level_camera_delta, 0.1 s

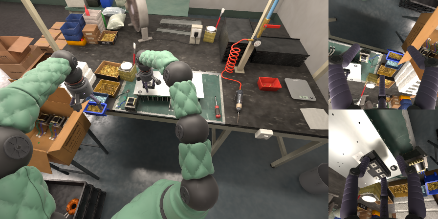R -104 762 720, 1 99 11, -10 11 -99, 64. L -339 593 440, 0 100 0, -80 0 -60, 102. Camera 1715, 0 82 57, 100 0 0

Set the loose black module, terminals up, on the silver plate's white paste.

R510509548501497500485 L500500500500500500500
